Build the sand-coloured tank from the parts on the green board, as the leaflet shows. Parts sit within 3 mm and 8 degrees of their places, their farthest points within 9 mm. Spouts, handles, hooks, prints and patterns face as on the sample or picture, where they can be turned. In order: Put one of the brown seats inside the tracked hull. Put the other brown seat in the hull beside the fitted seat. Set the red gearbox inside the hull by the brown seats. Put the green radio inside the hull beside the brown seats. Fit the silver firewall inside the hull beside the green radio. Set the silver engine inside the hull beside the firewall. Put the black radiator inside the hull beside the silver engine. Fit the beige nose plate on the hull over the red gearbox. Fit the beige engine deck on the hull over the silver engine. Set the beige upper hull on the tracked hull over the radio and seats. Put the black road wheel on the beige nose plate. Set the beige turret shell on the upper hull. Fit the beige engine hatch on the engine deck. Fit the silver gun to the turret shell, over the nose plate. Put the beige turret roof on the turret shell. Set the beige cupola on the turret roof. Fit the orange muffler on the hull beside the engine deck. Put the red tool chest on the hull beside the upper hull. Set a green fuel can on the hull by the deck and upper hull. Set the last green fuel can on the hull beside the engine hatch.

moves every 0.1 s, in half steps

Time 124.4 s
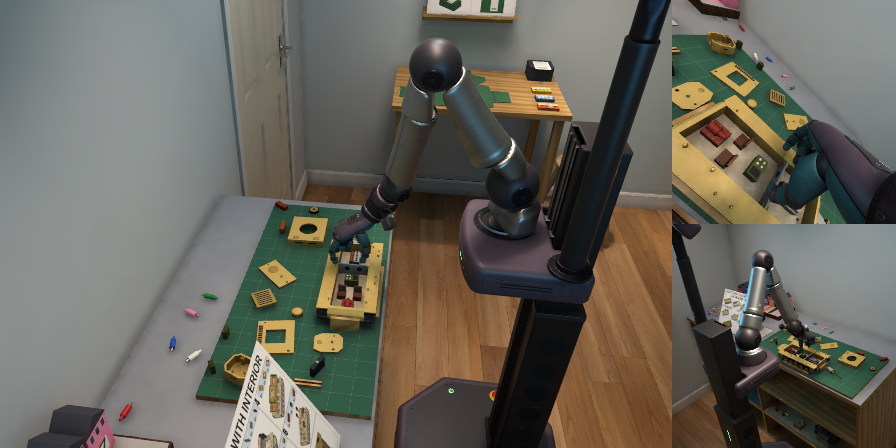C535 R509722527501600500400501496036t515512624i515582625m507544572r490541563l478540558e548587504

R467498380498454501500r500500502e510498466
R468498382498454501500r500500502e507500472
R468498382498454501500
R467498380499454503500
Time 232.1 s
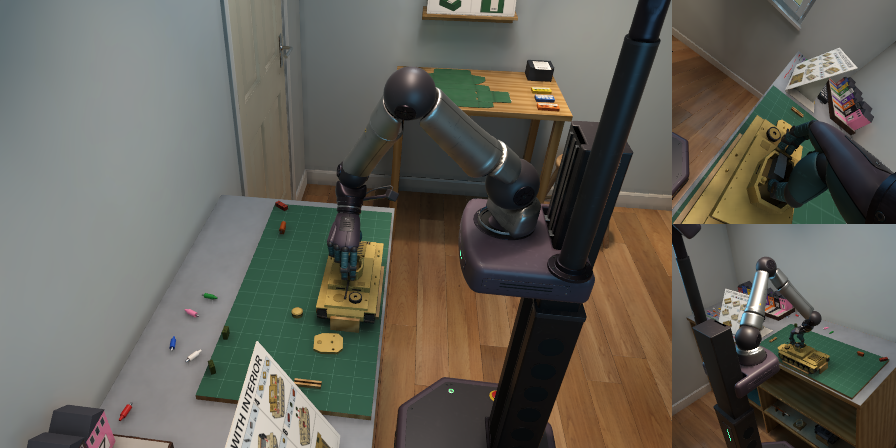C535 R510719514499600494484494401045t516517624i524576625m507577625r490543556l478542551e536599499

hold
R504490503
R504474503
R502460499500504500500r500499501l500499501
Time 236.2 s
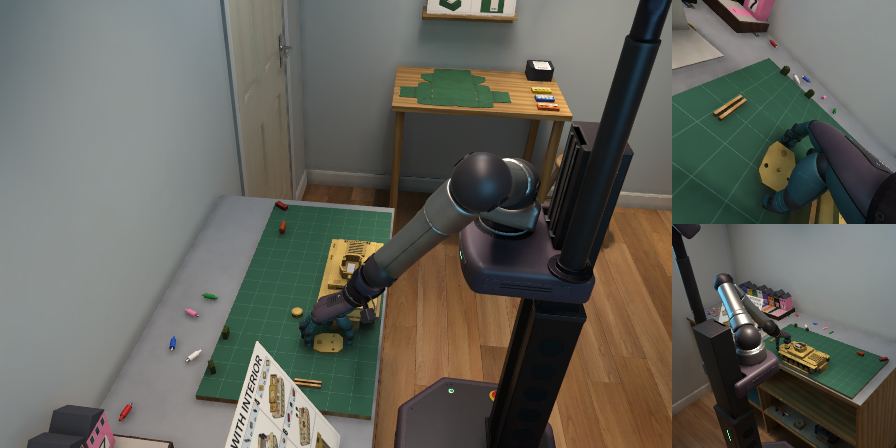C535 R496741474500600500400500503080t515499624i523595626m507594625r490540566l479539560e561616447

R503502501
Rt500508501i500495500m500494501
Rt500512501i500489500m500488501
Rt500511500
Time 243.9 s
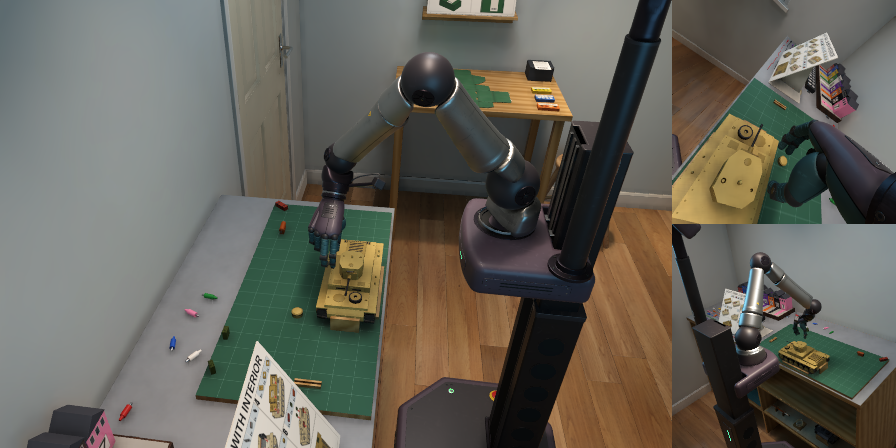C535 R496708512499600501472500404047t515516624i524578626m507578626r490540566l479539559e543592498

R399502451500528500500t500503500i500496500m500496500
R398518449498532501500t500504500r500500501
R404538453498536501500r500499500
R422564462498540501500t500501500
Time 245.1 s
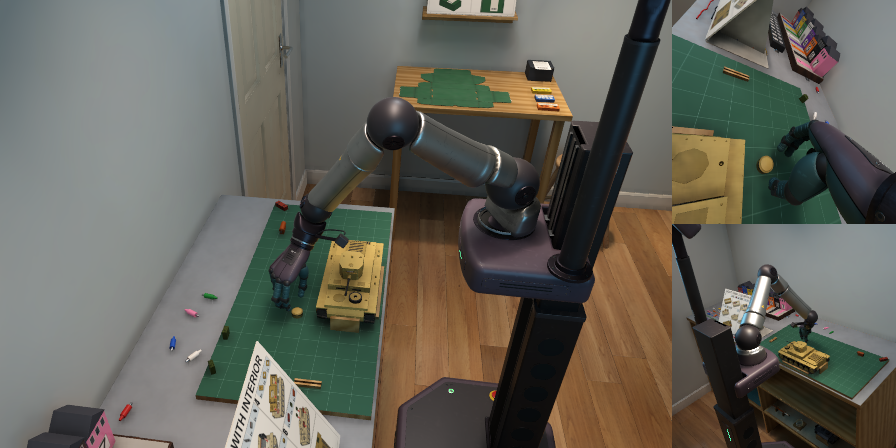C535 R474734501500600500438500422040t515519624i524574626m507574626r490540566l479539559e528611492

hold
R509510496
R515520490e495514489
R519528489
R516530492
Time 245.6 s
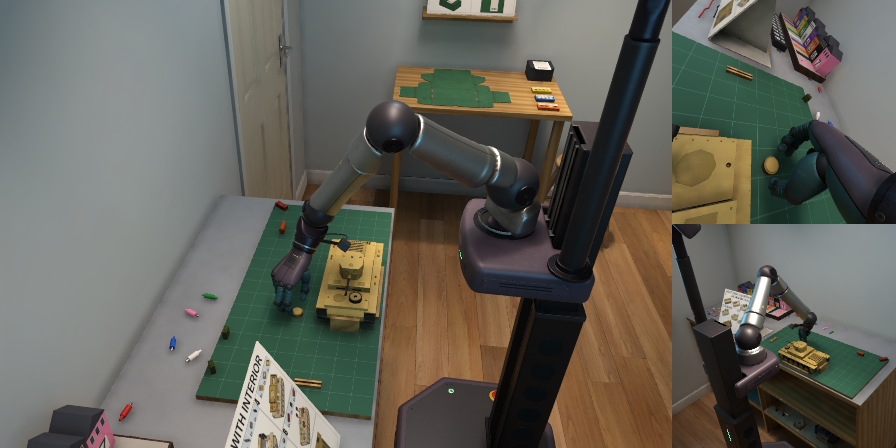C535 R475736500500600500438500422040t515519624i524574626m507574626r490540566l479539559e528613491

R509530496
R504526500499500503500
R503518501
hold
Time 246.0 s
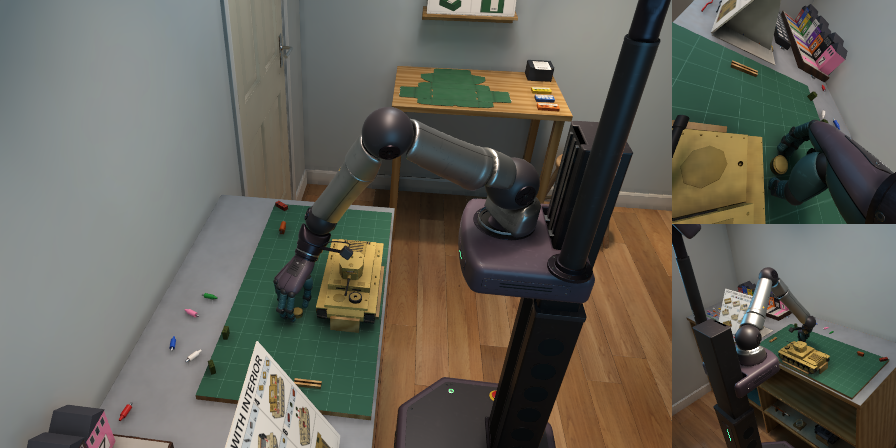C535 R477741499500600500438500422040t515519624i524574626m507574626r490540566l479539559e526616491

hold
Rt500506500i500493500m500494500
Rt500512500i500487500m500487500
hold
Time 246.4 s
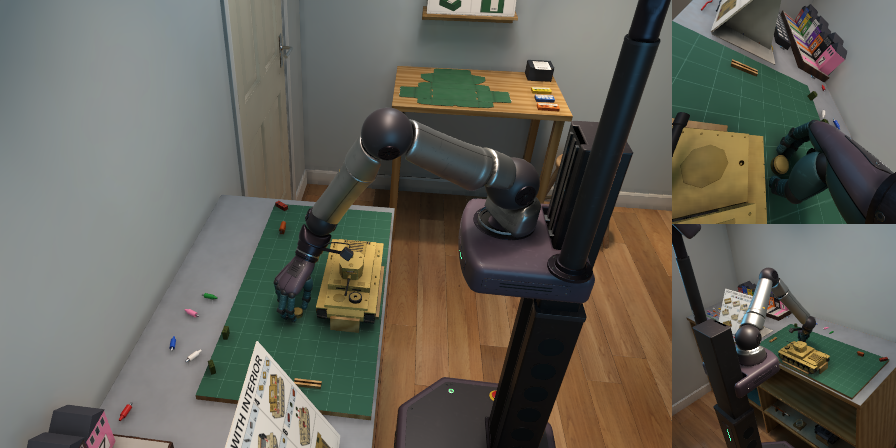C535 R477741500499600500438499422030t515523625i524569626m507569626r490540566l479539559e526616491

Rt500504499i500497499m500498499
Rt501509498i499497499m499498498r500500498l500500499
Rt501515496i499495498m499495497r500500497l500500497
R501498502500500500500t501515496i499493498m499493497
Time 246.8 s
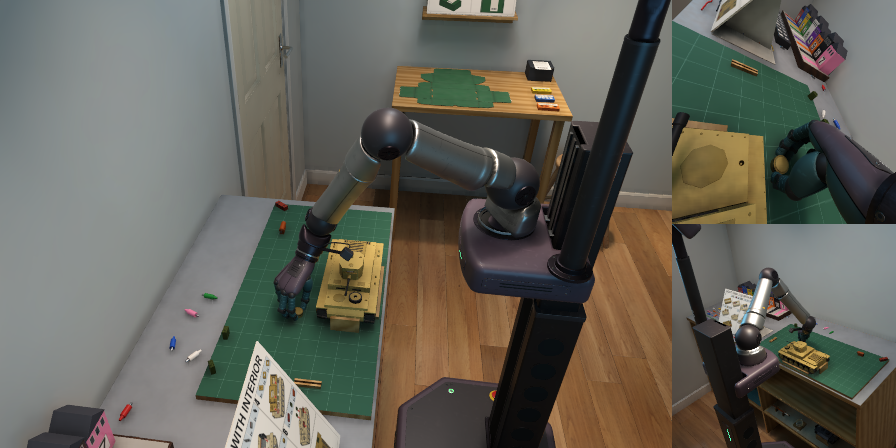C535 R477741499499600500438500422022t515528624i524565626m506565625r490540564l479539558e526616491

Rt501515496i499491497m500492497r500500497
Rr500500497l501501498
R503498501l501501498
Rr500500497l501501498
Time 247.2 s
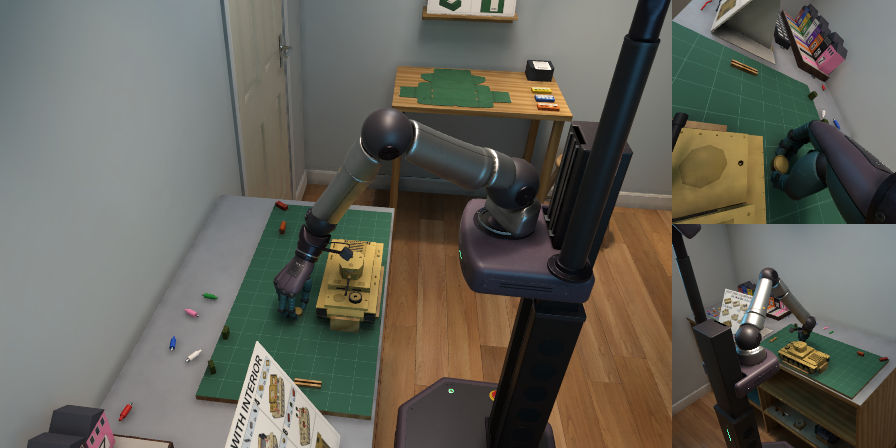C535 R477741499499600500438500422020t515529624i524564625m506565625r490540561l479540555e526616491

Rl500500498
Rr500501497l500500498
R503488501
R504470503m500493498r499501498l500501498
R504440505500504500500
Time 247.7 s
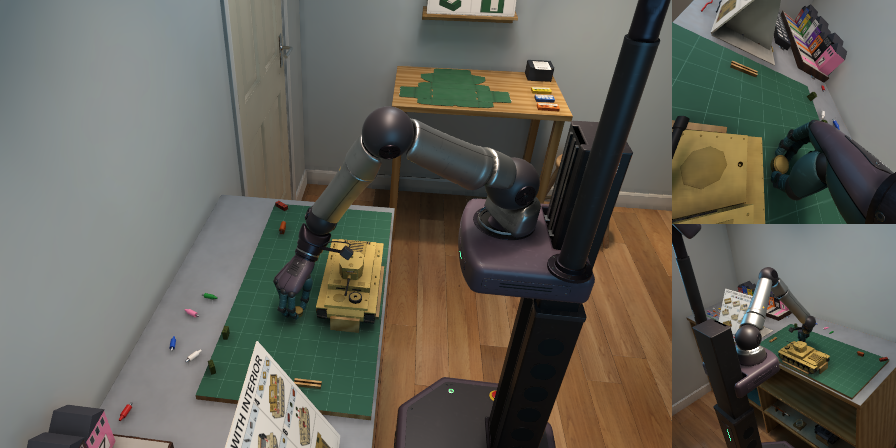C535 R477740499499600500438500422020t515529624i524564625m506565625r490541557l479541552e526615491

R508408507500510500500
R519384511500520500500r500501499l500501499
R530372517500528500500
R547376529500536500500e598398497
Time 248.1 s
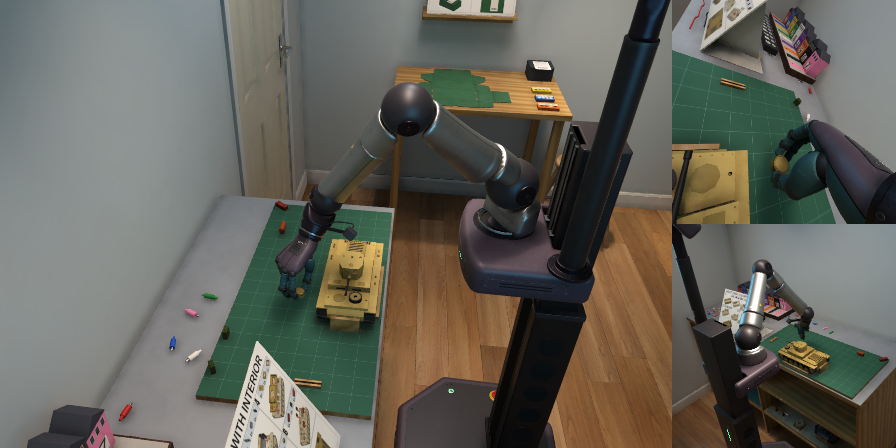C535 R479723501499600500431500428020t515529624i524564625m506565625r490542556l478542551e536601491

R568390541500542500500
R584418551499544498500
R594450557499540498500
R598476562499532498500
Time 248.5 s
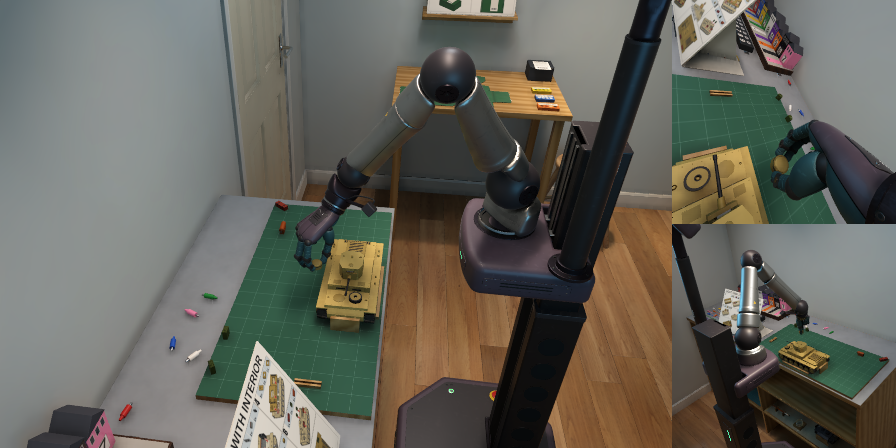C535 R491708508499600500416499446020t515529624i524564625m506565625r490542556l478542551e553586492

R604492565500526500500
R599498564500522500500
R588502554500520500500
R562508537500514500500
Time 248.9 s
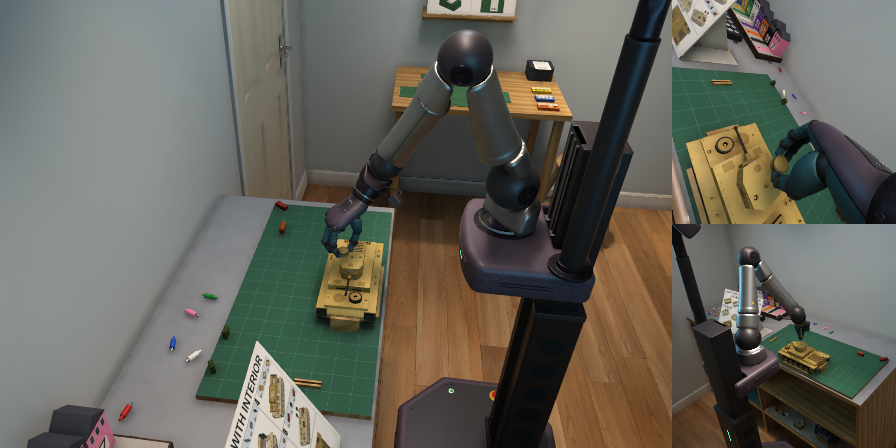C535 R507707518499600500409499459020t515529624i524564625m506565625r490542556l478542551e560581497

R537516522
R516518510500504500500
hold
R504506503
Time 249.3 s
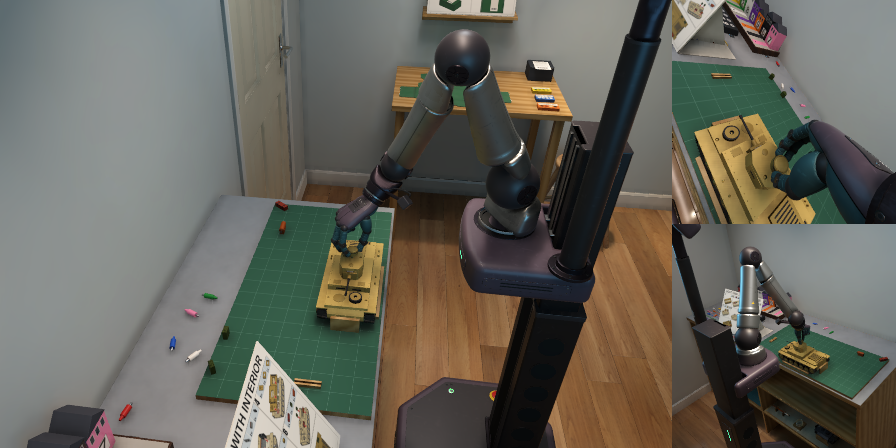C535 R511709521499600500407499462020t515529624i524564625m506565625r490542556l478542551e558582498

hold
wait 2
R501500502
R500502500499500498500
R500506500
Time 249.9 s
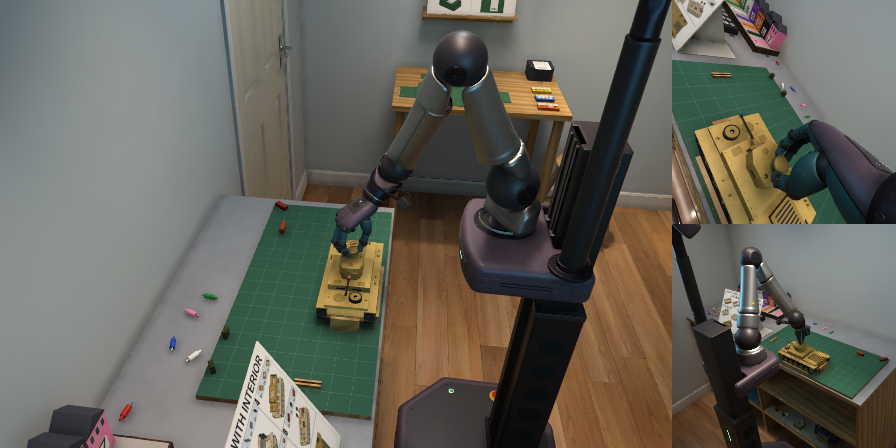C535 R511710521499600500407499462020t515529624i524564625m506565625r490542556l478542551e557582498

R502510499t500515496r500501500
R503510501e482512491
R503512501e482514491
R503510501
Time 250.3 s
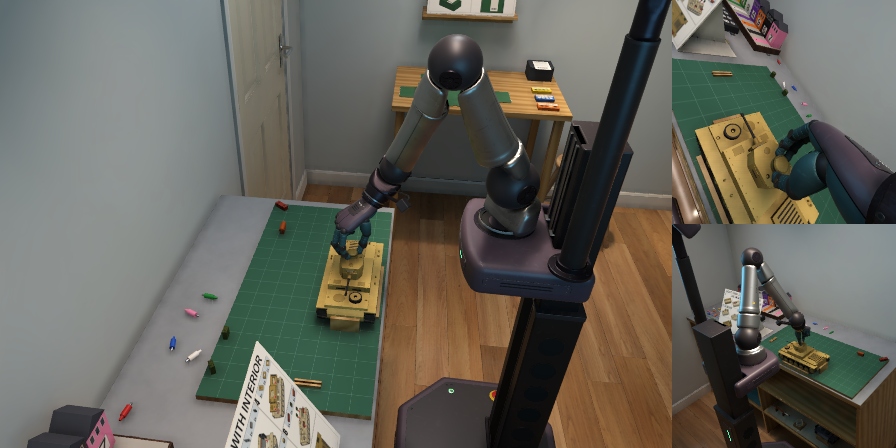C535 R511712521500600500407500462020t514529624i524564625m506565625r490543556l478542551e555584497

R503510501
R503510501
hold
hold
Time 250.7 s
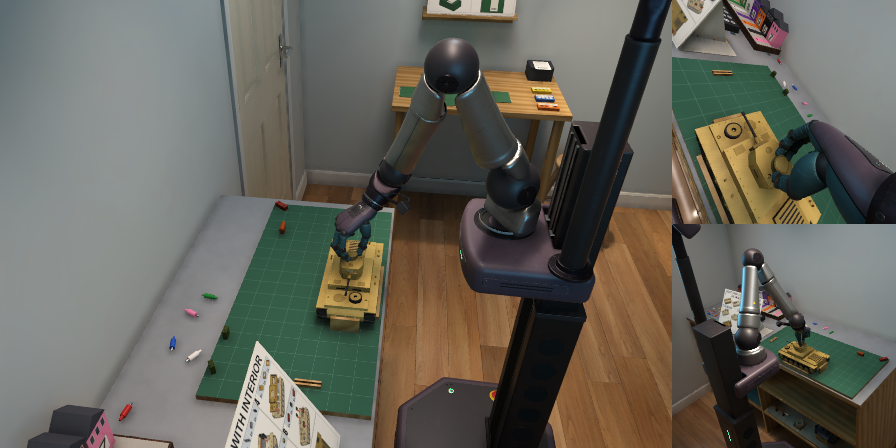C535 R511713521500600500407500462020t514529624i524564625m506565625r490543556l478542551e553585497

R503500501
hold
Rt502516495
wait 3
Rt502513497i499494499m500494498
Rt501505499i499498499m500498499
Rt500499500i500501500m500501500
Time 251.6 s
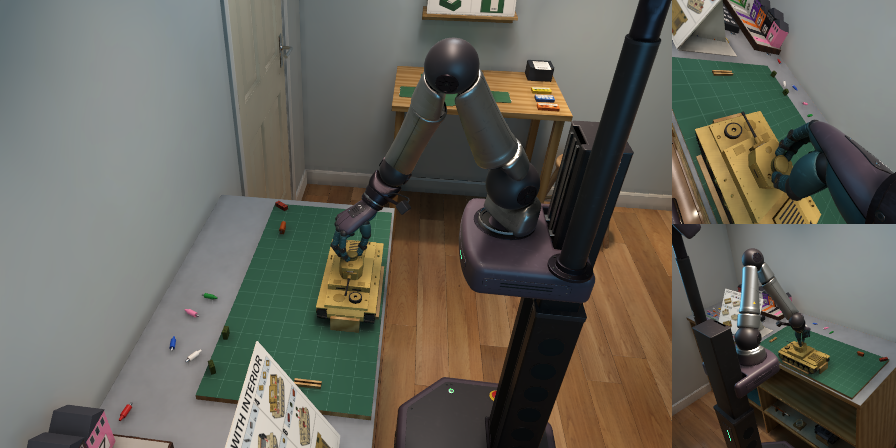C535 R511713521500600500407500462021t514529624i524564625m506565625r490543556l478542551e553585497

Rt500497500i500503500m500503500
Rt500496500i500504500m500504500
hold
Rt500497500
Rt500497500m500501500
R504498503t500497500
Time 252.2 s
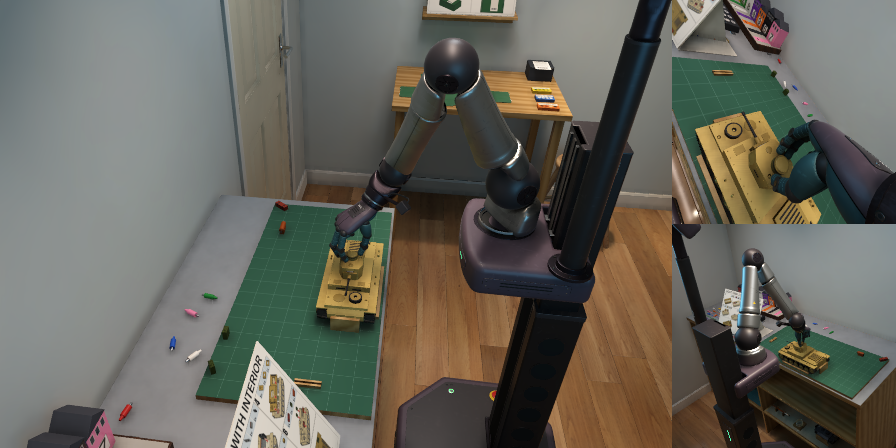C535 R511713521500600500407500462029t514525624i524569625m506569625r490543556l478542551e553585497

R504486503t500497500
R502472504t501499500i500501500r500497510l501497509
R492466515498502501500t501505500i499498500m500498500r500497509l501497508
R481466529498504501500t501502500i500500501m500499500r500498508l500498507
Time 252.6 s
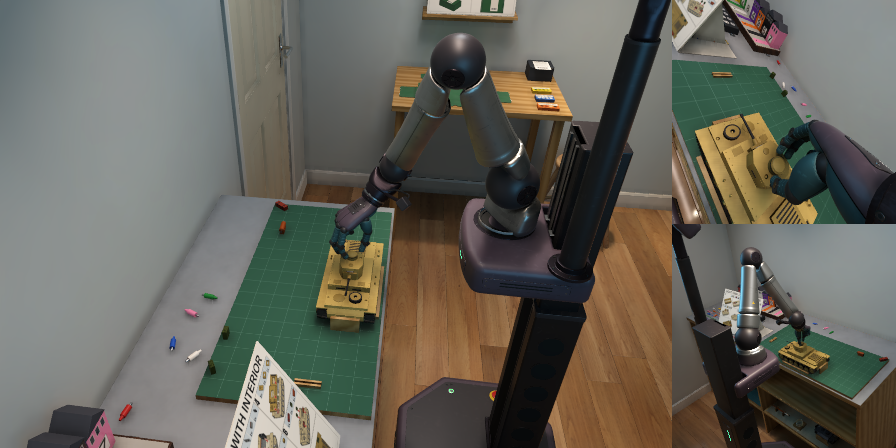C535 R511711521500600500407500462032t514522624i524569625m506569625r490541561l479540555e557582498

R462474556500508500500t501504500i500498500m500498500l500500502
R445480579500512500500t500499500i500501500m500501500l500500501
R434488598500514500500
R427494608500514500500m500501500
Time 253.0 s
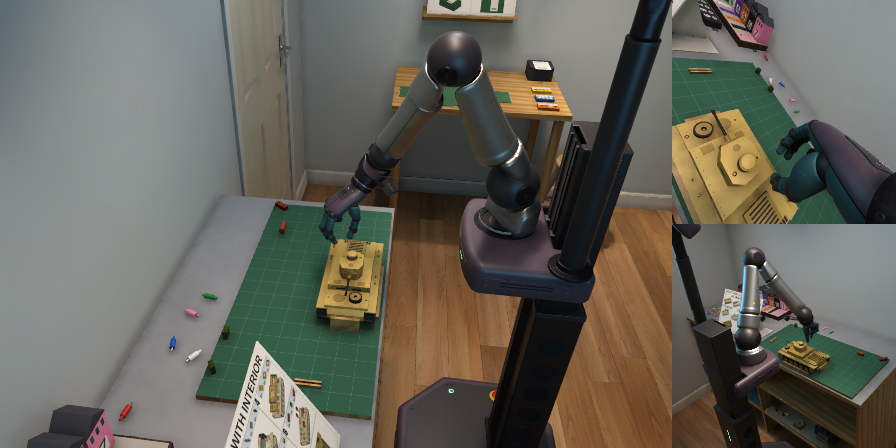C535 R503706532500600499405500468028t515525624i524568625m506569625r490540566l479539559e554584501

R425496611500516500500
R425498611500516500500e431548531
R425498611500518500500
R425500611500518500500
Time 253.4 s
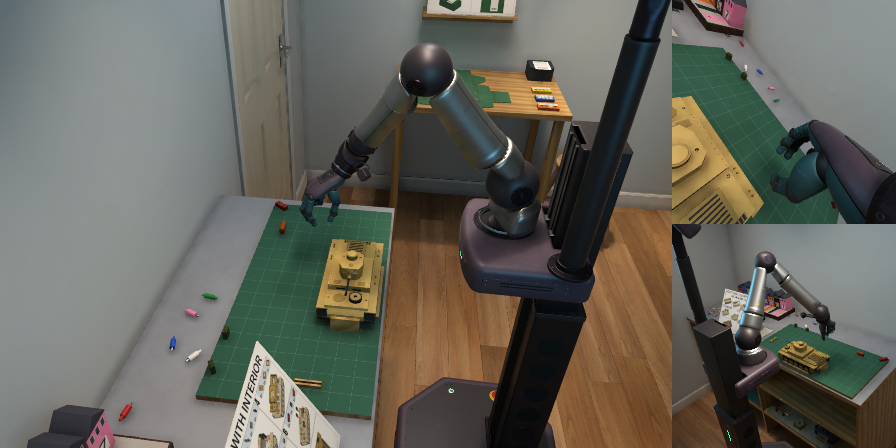C535 R490706550500600499403500476029t515525624i524569625m506569625r490540566l479539560e542591507

R423500612501518502500
R423500612501518502500
R425500611501518502500
R424504609501518502500
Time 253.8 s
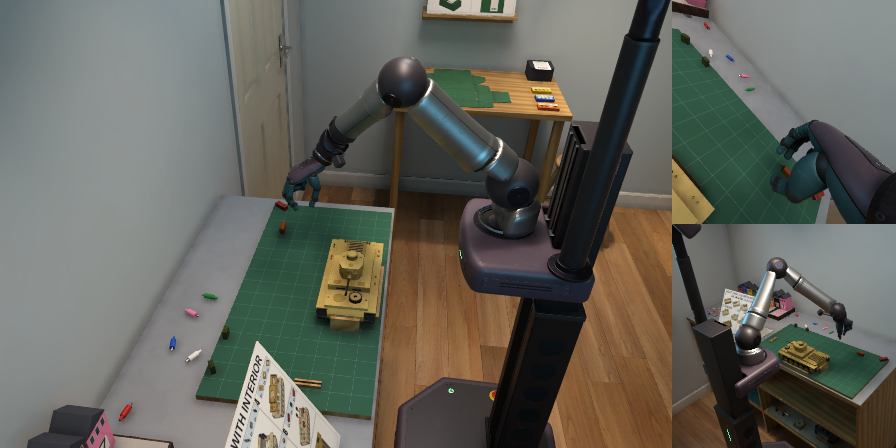C535 R476706569500600499401500487029t515525624i524569625m506569625r490540566l479539560e533600515

R425514609501518502500
R428528605502520499500
R440550588502522499500
R454570566501524502500
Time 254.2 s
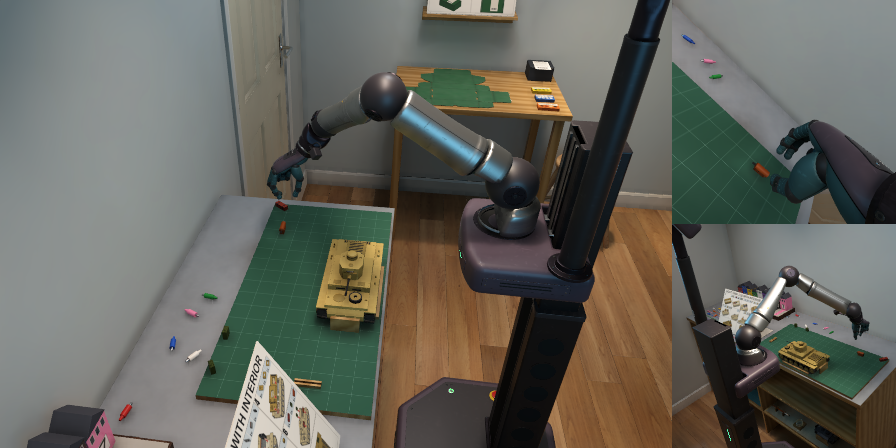C535 R464710587501600499400501498029t515525624i524569625m506569625r490540566l479539560e525612524

R472590540501520502500
R487602519501514502500
R498594505
R503572501501504502500
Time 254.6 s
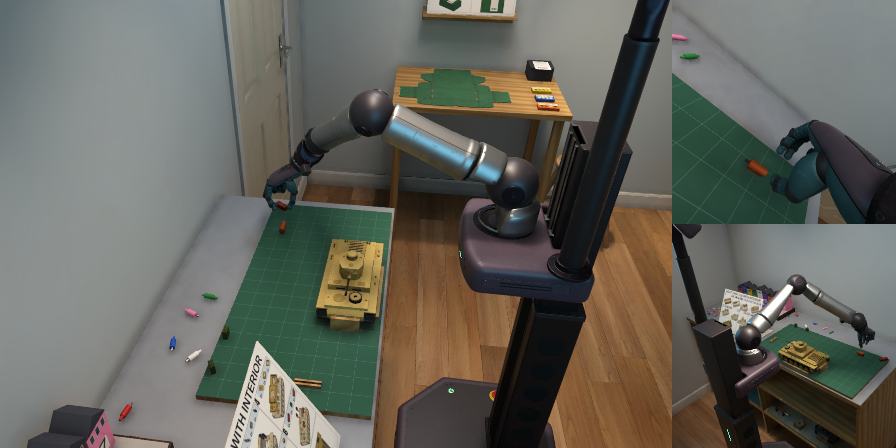C535 R460724592501600499400501506029t515525624i524569625m506569625r490540566l479539560e520623529

R502542499
hold
R502506499
hold
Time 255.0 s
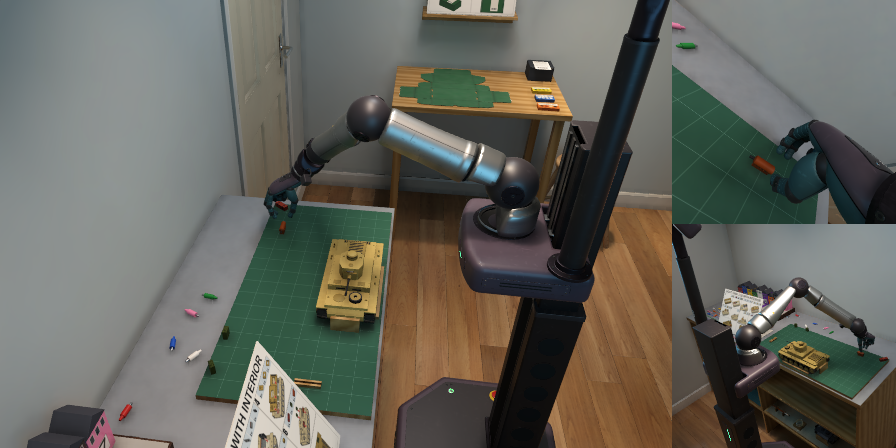C535 R460731592500600499400500507029t515525624i524569625m506569625r490540566l479539560e519626530

hold
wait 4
R501498497
hold
hold
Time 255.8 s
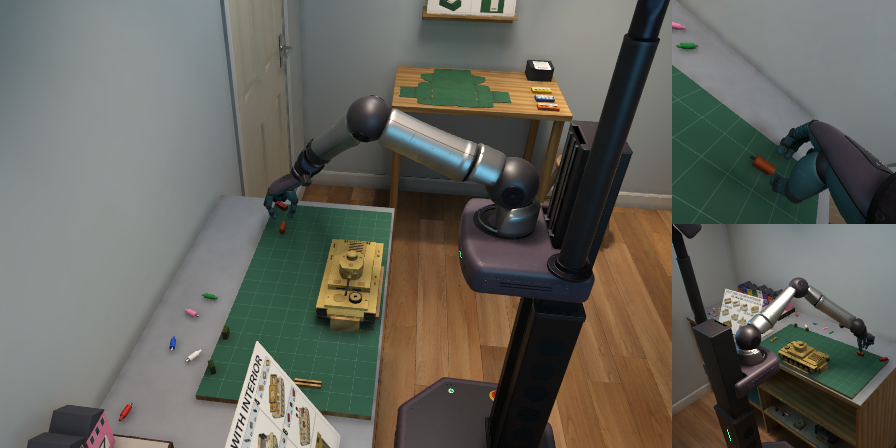C535 R460731591500600499400500507029t515525624i524569625m506569625r490540566l479539560e519626530

hold
hold
R503508492502502499500
R503520483
R501530479
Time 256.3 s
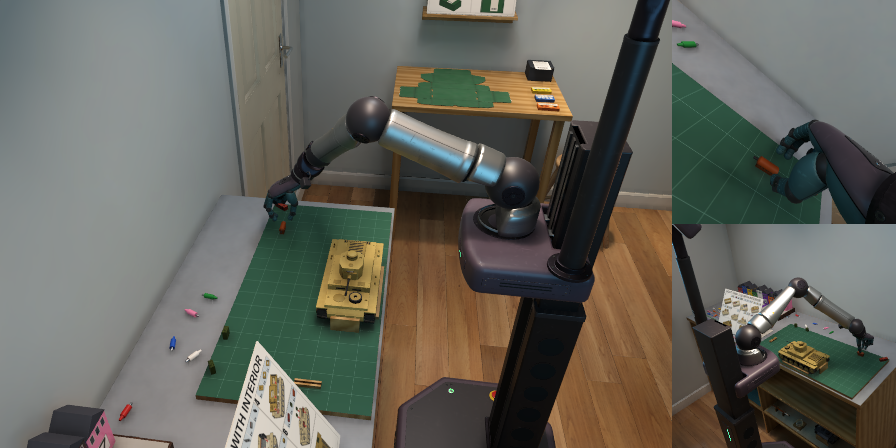C535 R460732590500600500400500508029t515525624i524569625m506569625r490540566l479539560e519627529

R501534484503502501500
R503532492
R503526496
R502518499500500500500
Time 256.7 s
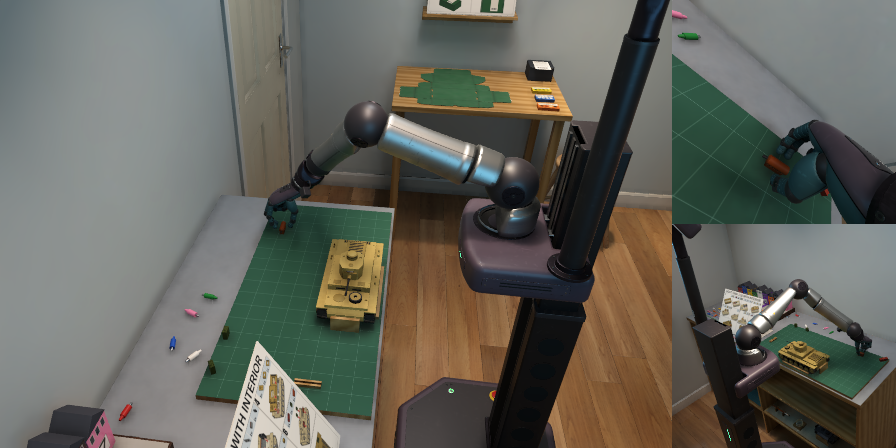C535 R460738588500600501400500509029t515525624i524569625m506569625r490540566l479539560e518629529

R502508499
hold
Rt500504500i500495500m500495500
hold
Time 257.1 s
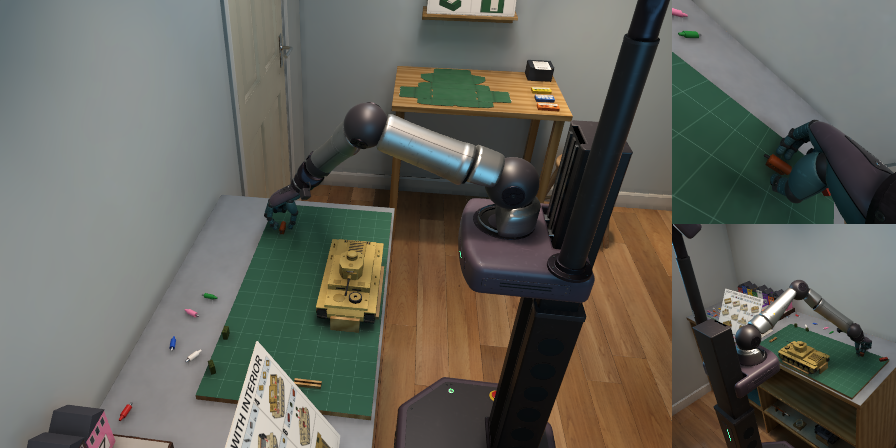C535 R460739588500600501400500509026t515526624i524567625m506567625r490540566l479539560e518630529

Ri500495500
Rt500503500i500495500m500495500
Rt500503500i500495500m500495500
Ri500495500m500495500
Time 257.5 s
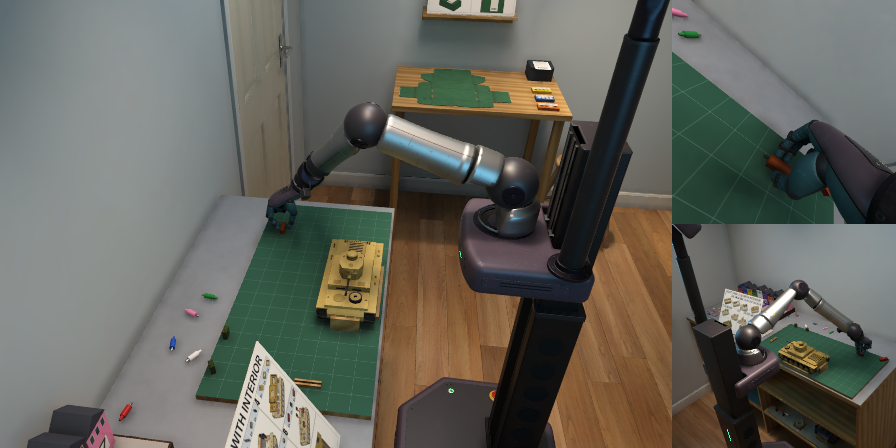C535 R460739588500600501400500509016t515530624i524561625m506561625r490540566l479539560e518630529

Rt500503500i500495500m500495500
Rt500503500i500495500m500495500
Rt500499500i500494500m500495500
Rt500504499i500498499m500499499
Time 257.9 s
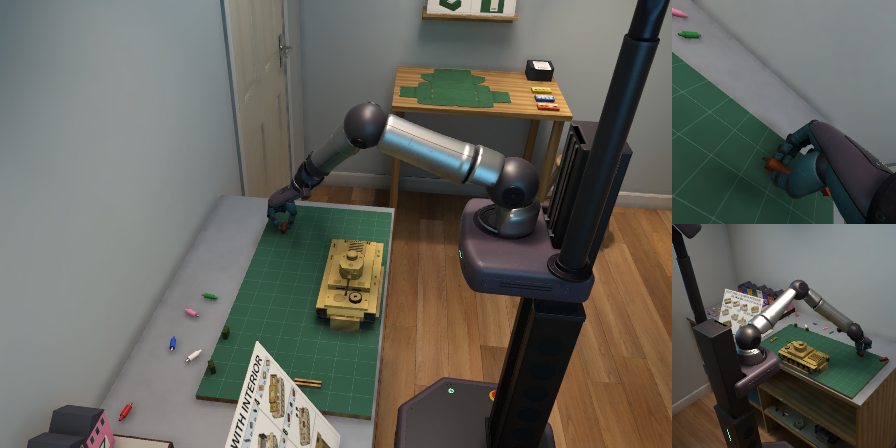C535 R460739588500600501400500509012t515529625i524556626m507556626r490540566l479539560e518630529

Rt501511497i499497498m500497498r500501498l500500498
Rt502518495i499496497m499496497r500500497l501500497
Ri498494497m499494497
Ri498492497m499493496r500500497l501501497
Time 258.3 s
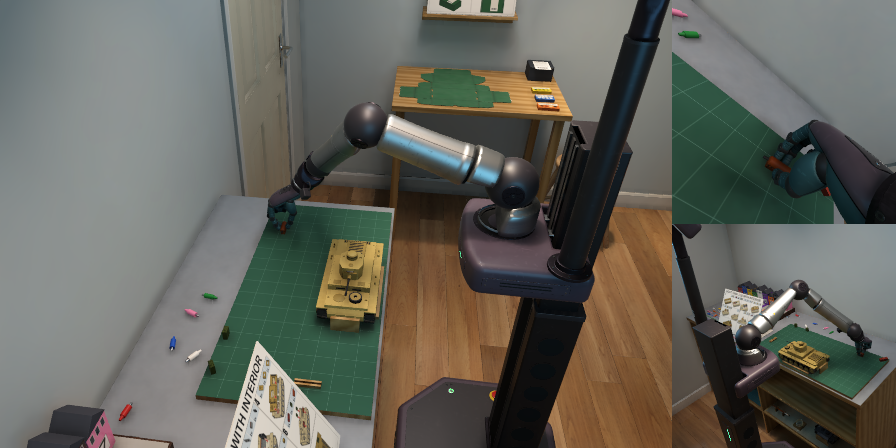C535 R460739588500600501400500509010t515533624i524557625m506557625r490540563l479539557e518630529

Rm500492497r500500497
Rl500500498
Rm500493497r500500497l500500498
hold
Rt501515495r500501497l500501498
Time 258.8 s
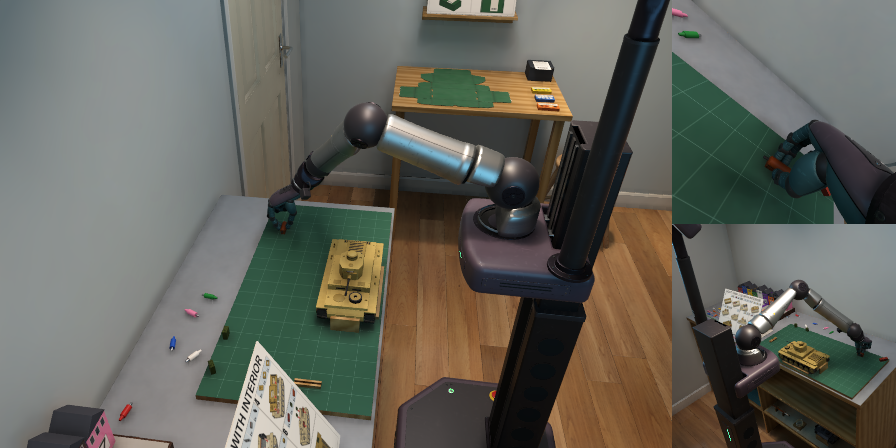C535 R460739588500600501400500509010t515532624i523557625m507557625r490540559l479540554e518630529

R502490499
R504472498
R509444496500502500500r499501498l500501498e509466478
R521416488500504500500e519440465
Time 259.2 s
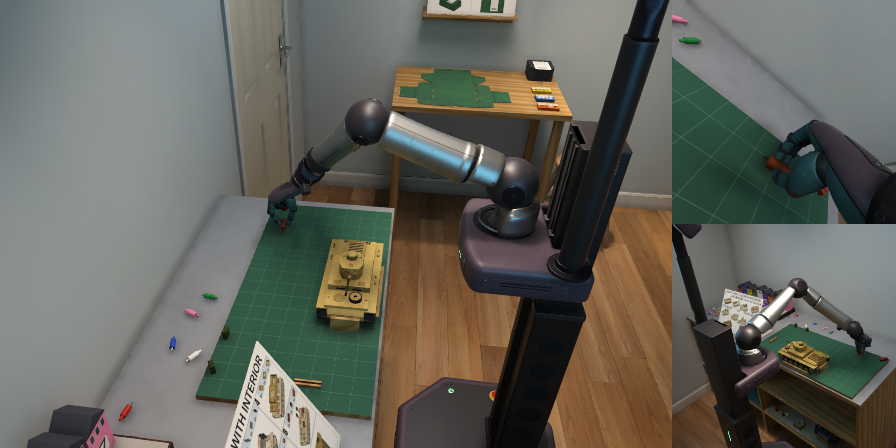C535 R461736588500600501400500509009t515532624i523557625m507557625r490541557l479541552e518627528

R537404476500512500500e527422450
R556408464500524500500r500502499
R566430457500536500500
R566452457500544500500
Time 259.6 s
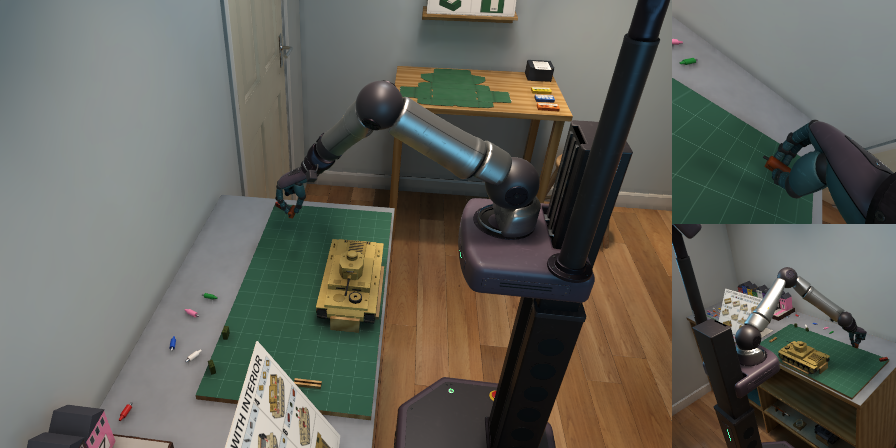C535 R469720582500600501403500523009t515532624i523557625m507557625r490543556l478541551e524613519

R560472463500546500500
R554484465499548498500
R551492467499548498500
R552496469500548500500
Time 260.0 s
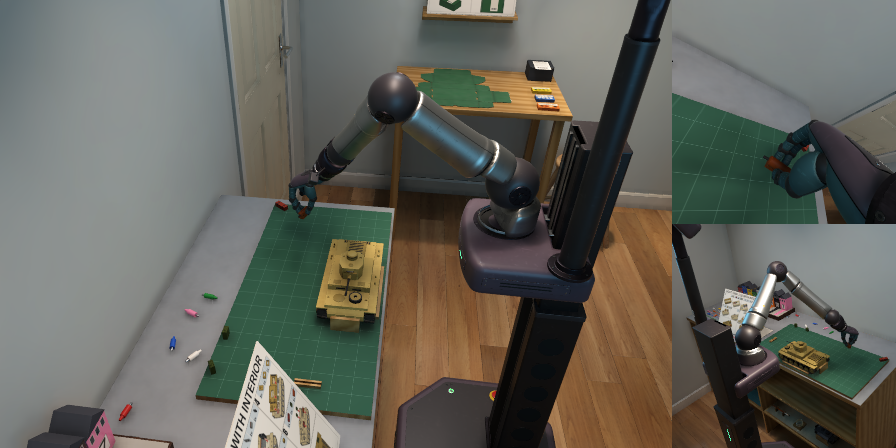C535 R478717576500600501413500549009t515532624i523557625m507557625r490543555l478541551e529605509

R550496470500548500500e524478449
R549498472500548500500
R544498472500548500500
R545500474500548500500
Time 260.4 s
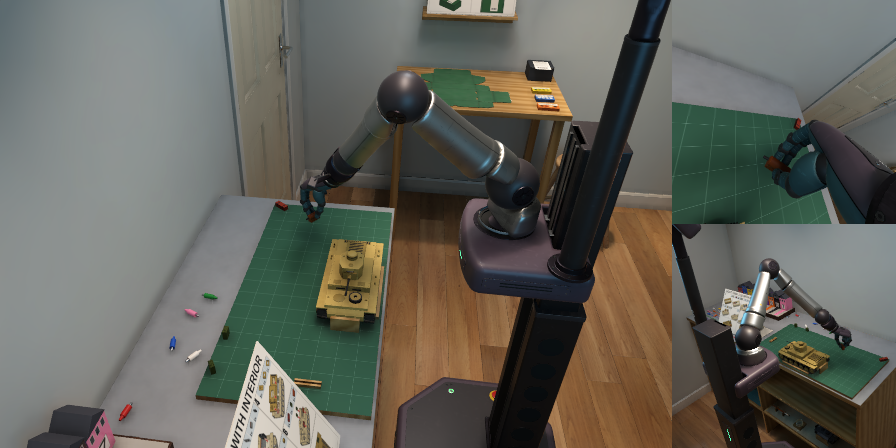C535 R486717572500600500430499571009t515532624i523557625m507557625r490543555l478541551e533601501

R543500475499548498500
R542500476499548498500
R538498477500548500500
R538498477500548500500
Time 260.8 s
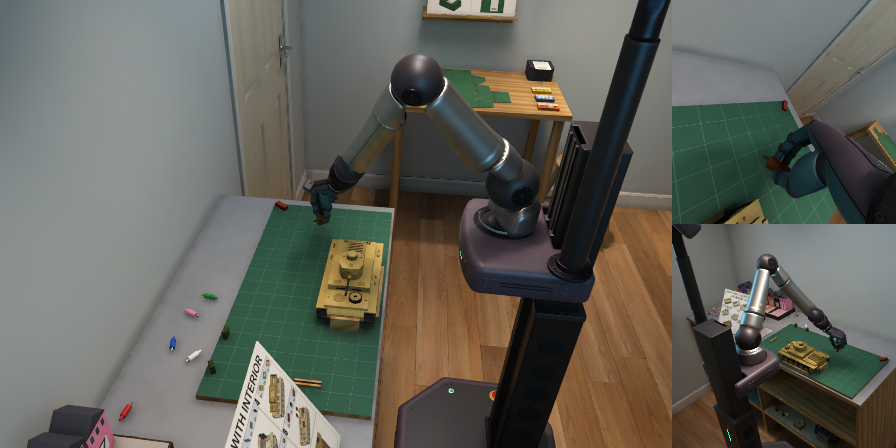C535 R492717568500600500452500588009t515532624i523557625m507557625r490543555l478541551e539594504

R537500476500548500500
R536500478500548500500e517484516
R536500478500548500500
R535500481500548500500
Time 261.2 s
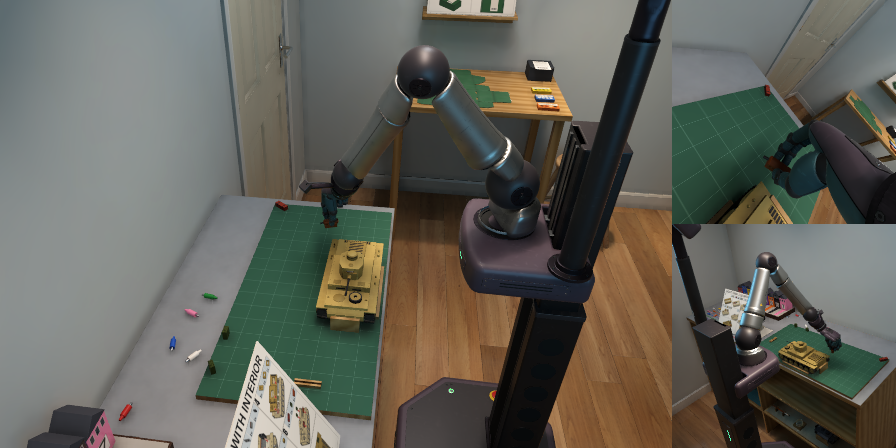C535 R498717564500600501478499598009t515532624i523557625m507557625r490543555l478541551e543591506

R534500479499548498500
R533500480499548498500
R533500480499548498500
R533500480500548500500
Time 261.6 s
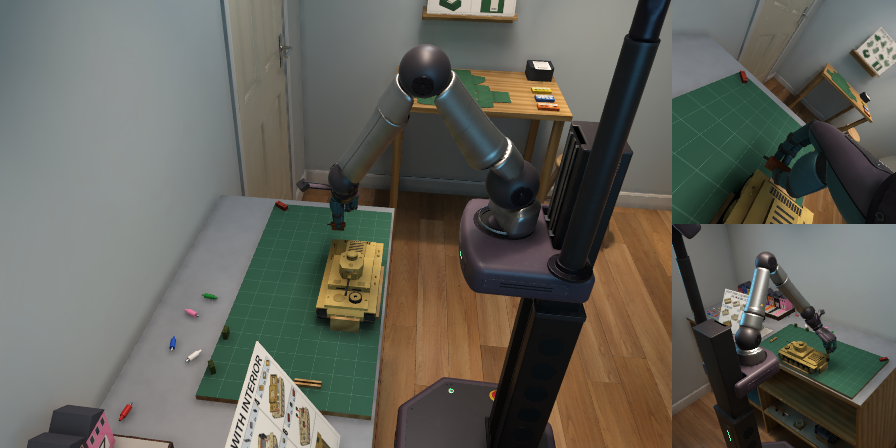C535 R503717560500600500506500600009t515532624i523557625m507557625r490543555l478541551e543591506

R533500480500548500500
R531500481500548500500
R532498483500548500500
R530498484500548500500t500515495i499493498
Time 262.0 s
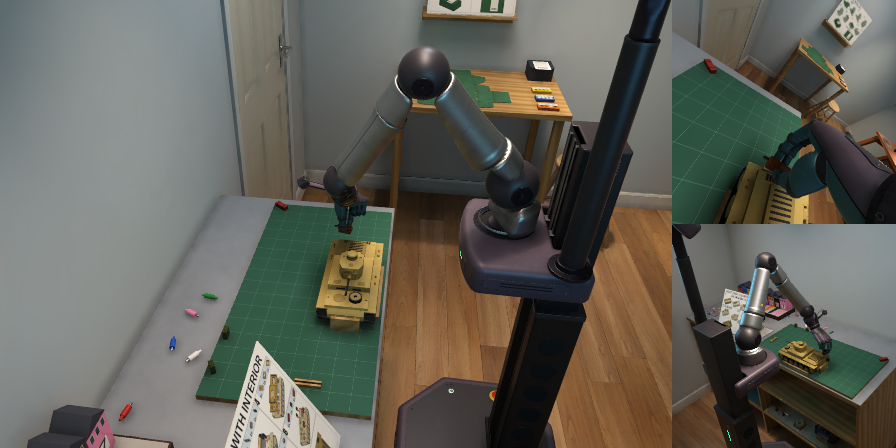C535 R508717557500600501533499594009t515532624i523557625m507557625r490543555l478541551e543591505

R530498484500548500500
R530500484498548501500e493504512
R528500484498548501500
R528500484498548501500
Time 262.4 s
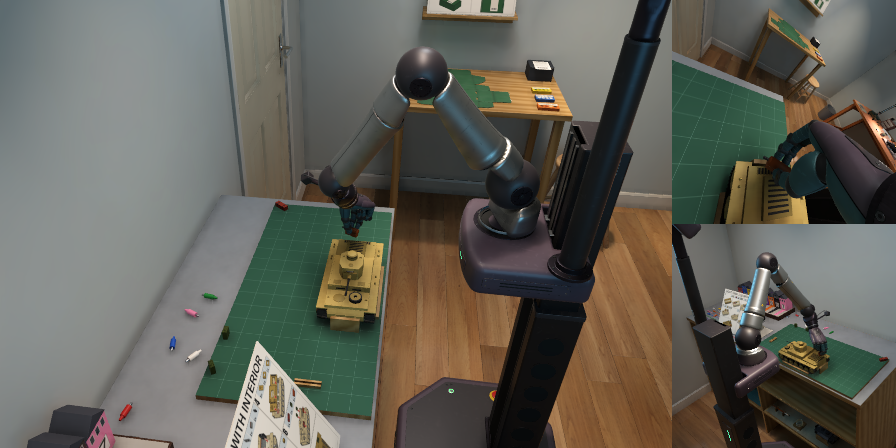C535 R512717554499600501558500582009t515533624i523557626m507557625r490543555l478541551e542592506

R528500484499546498500
R528498484499546498500
R526498485500548500500
R526500485500548500500
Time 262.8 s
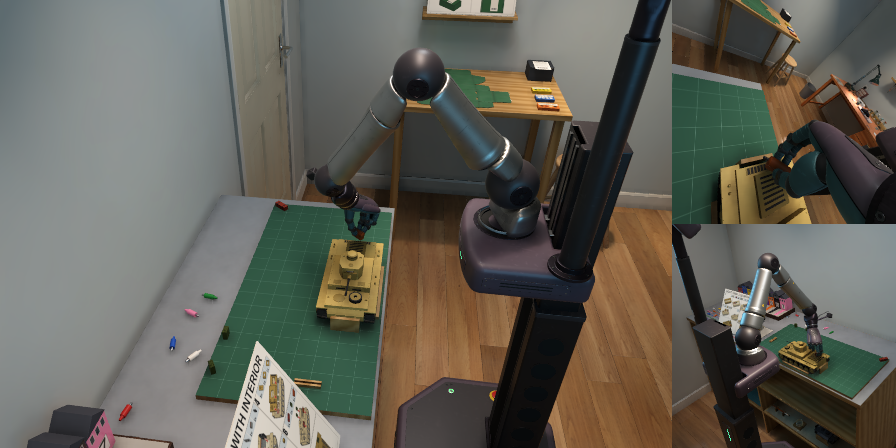C535 R516717551500600501578500563009t515533624i523557626m507557625r490543555l478541551e541593507

R528500484500548500500
R532500483500548500500
R533498482500548500500
R537498480498548501500
